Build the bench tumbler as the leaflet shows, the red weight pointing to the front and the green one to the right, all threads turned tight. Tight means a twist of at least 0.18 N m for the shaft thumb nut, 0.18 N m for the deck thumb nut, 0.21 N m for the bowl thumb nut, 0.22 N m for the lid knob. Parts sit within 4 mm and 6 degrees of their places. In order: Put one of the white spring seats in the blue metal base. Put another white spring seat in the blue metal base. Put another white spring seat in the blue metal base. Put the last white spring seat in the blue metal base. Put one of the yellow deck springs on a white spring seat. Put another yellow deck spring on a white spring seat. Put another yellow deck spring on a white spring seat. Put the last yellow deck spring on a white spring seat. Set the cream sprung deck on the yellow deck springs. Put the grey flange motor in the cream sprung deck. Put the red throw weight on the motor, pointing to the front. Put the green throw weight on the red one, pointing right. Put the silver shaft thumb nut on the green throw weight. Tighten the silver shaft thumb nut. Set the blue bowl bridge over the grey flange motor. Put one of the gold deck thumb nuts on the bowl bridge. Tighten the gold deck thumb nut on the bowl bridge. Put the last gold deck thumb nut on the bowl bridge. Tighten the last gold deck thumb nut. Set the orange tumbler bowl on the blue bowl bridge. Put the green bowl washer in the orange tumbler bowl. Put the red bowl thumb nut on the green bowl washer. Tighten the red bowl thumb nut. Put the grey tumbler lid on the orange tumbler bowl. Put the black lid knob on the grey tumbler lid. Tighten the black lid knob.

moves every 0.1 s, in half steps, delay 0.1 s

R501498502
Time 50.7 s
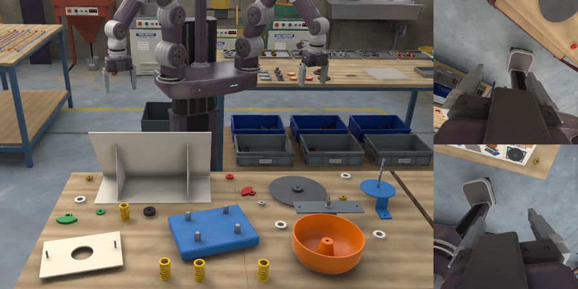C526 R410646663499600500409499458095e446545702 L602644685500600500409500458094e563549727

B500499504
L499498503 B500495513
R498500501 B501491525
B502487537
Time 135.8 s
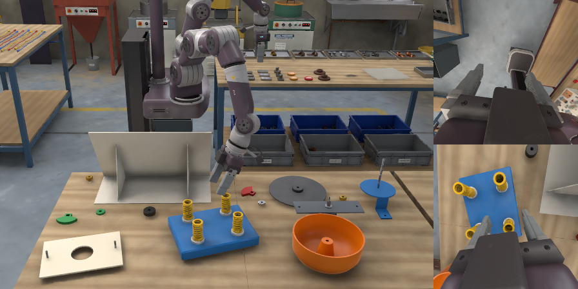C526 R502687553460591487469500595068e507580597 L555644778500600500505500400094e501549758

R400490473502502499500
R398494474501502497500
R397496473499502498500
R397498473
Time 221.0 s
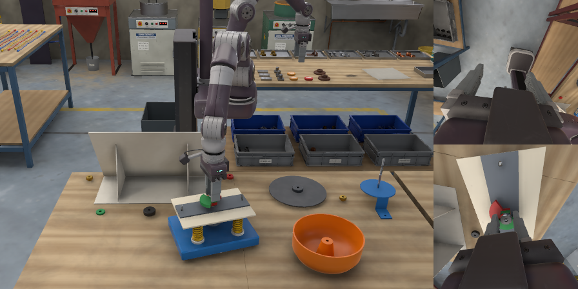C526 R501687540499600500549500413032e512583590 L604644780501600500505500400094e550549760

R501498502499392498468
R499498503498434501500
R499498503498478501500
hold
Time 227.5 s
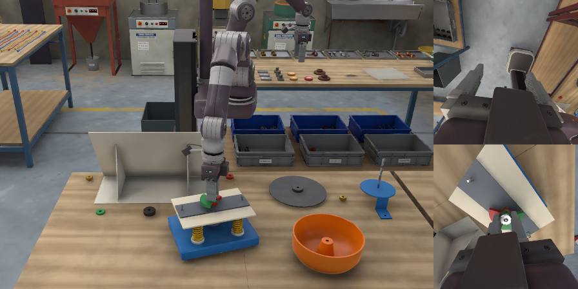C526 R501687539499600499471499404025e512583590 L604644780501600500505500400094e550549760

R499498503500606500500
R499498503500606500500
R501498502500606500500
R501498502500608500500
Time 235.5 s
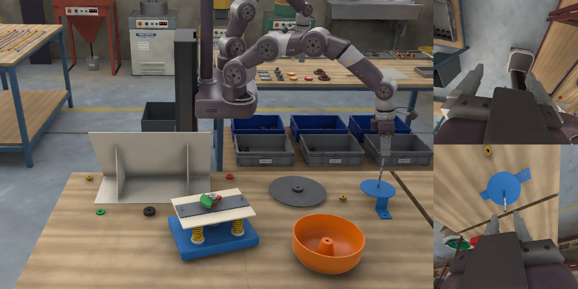C526 R652674593517598495522501597034e587586623 L604644781501600500505500400094e550549760

R498512501
R498540501
R497558499
R497564499
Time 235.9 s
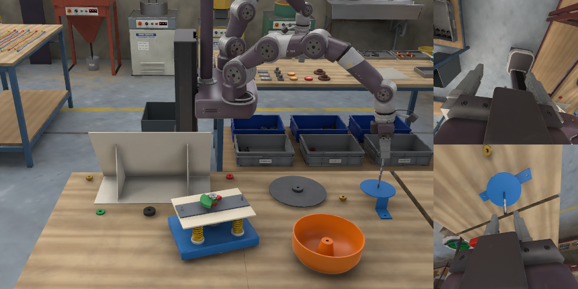C526 R652678593516599496522501597034e588589623 L604644781501600500505500400094e550549760

R497558502
R497542502
R498526501
R498516501
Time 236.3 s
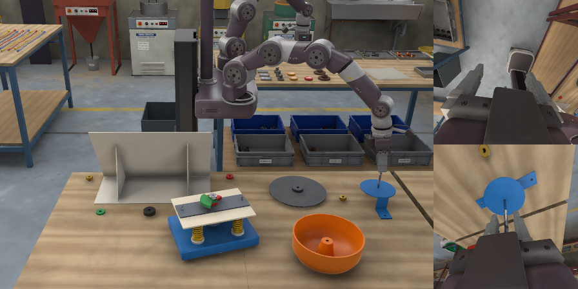C526 R652690593516599496522501598034e590596622 L604644780501600500505500400094e550549759

R497508502
hold
R498498501
hold
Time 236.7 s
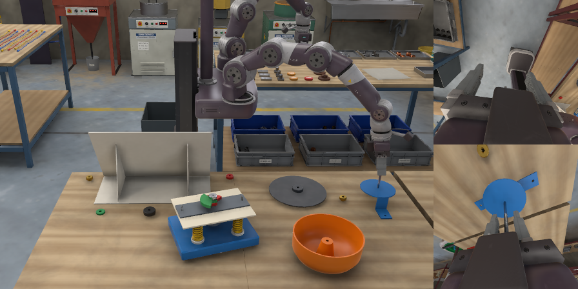C526 R652693593517598496522501598034e591598621 L604644781501600500505500400094e550549759

hold
R497496499501500497466
hold
R497498502500500500500
hold
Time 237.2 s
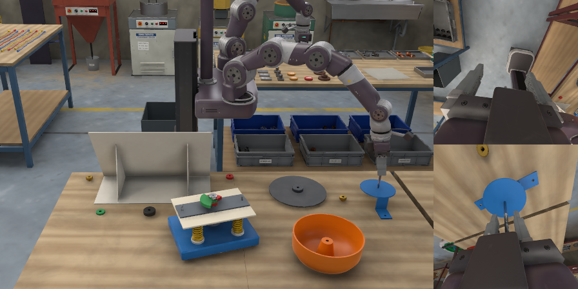C526 R652693593518598496522500598034e590598621 L604644781501600500505500400094e550549760

R498498501
hold
hold
hold
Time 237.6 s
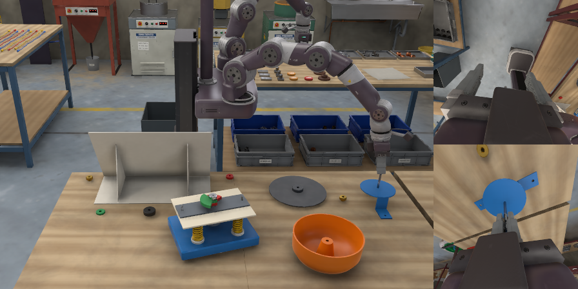C526 R652693593517598496522500598012e590598621 L604644781501600500505500400094e550549760

R494488499
R488470496500502500500
R473452491500506500500
R451444486499512498500
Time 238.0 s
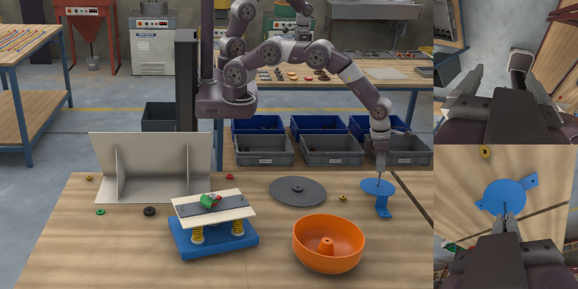C526 R650690592517598496523500597012e589596621 L605644780500600500505500400094e550549759

R435448480500516500500
R425454474501518502500
R421460472498518501500
R419462473498520501500
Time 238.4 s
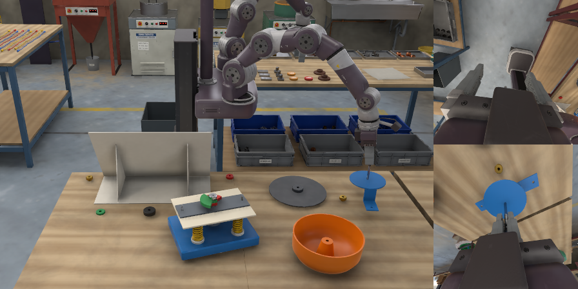C526 R636680587517598494535500594012e581583620 L604644780500600500505500400094e550549759

R419462473501520502500
R419462473501520502500
R419462473500520500500
R419462473500520500500
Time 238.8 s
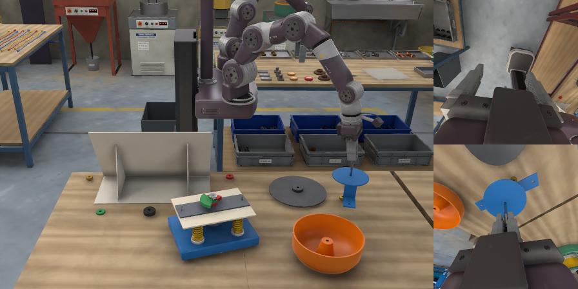C526 R618673581516598491549500587012e569572619 L604644780500600500505500400094e550549760

R416464473499520503500
R418466471498520501500
R418468471500520500500
R416468473500520500500
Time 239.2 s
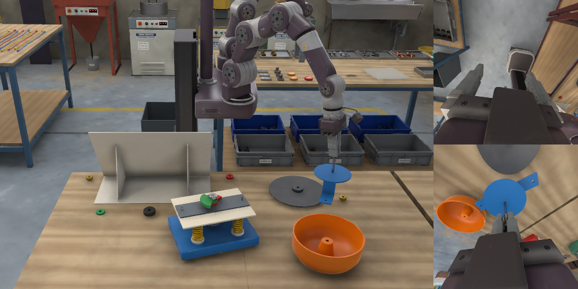C526 R600667575514598489562500579012e558565619 L604644780500600500505500400094e550549760

R416470473498520501500
R415470471499520503500
R415470471501520502500
R415472471500520500500
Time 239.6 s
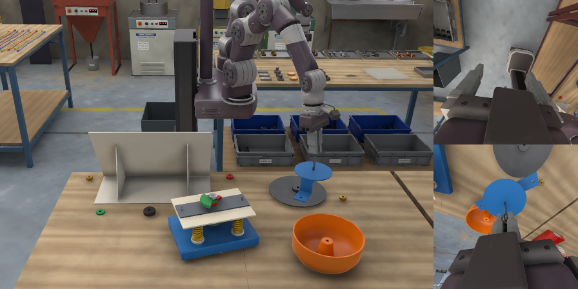C526 R582661568512598487573500568012e548560620 L604644780500600500505500400094e550549760

R415474471498520501500
R415474471498520501500
R415474471498520501500
R412474470500522500500
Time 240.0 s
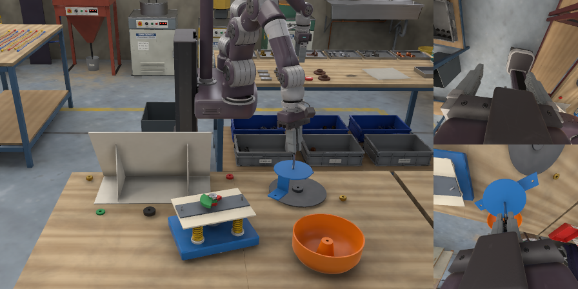C526 R564657562510598485582500557012e539557620 L604644780500600500505500400094e550549760

R412474470500522500500
R415474471498520501500
R415474471498520501500
R414474469498520501500
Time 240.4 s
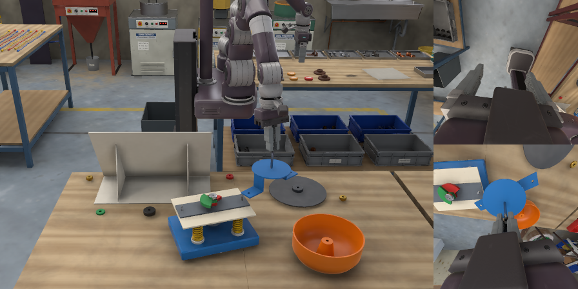C526 R545652555508598484590500543012e532555620 L604644780501600500505500400094e550549760

R414478469499522503500
R412484470499522503500
R412490470498520501500
R412492470500520500500
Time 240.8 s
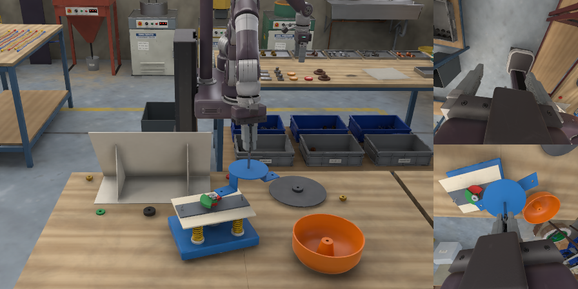C526 R526649548505598483596500528012e525556617 L604644780501600500505500400094e550549760

R414494472500522500500
R415494471498522501500
R427498475497518502500
R445506485498512501500
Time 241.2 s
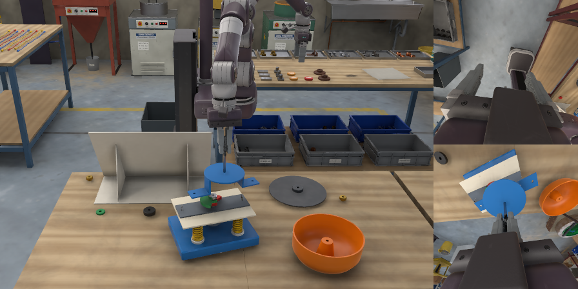C526 R508649542502599483599500512012e518559612 L604644780501600500505500400094e550549760

R465510489498508501500
R482508495
R493504500498502501500
R497500502500502500500
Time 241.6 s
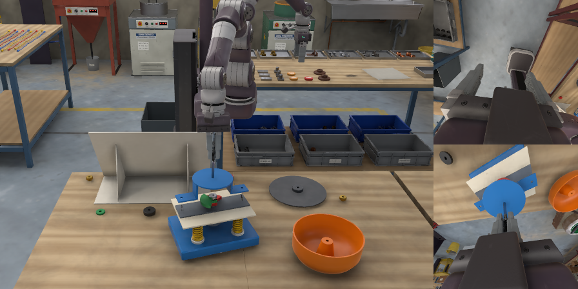C526 R501652539501598482600500507012e514562608 L604644780501600500505500400094e550549760

hold
R498496501
hold
R499494503
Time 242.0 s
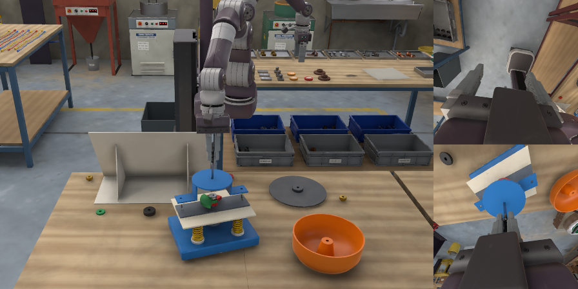C526 R501653539501598483600500506012e514562608 L604644780501600500505500400094e550549760

hold
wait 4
R502494503
R503494505
hold
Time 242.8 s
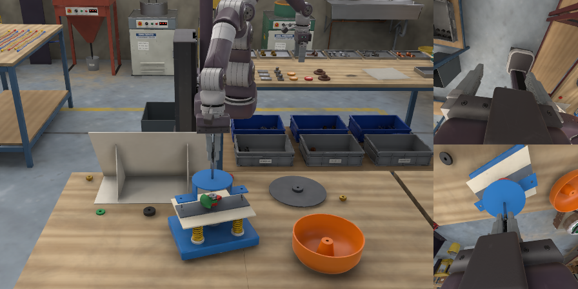C526 R501653539501598483600500506012e514562608 L604644780501600500505500400094e550549760

hold
hold
R499512506
R499526506502500499500
R499524506
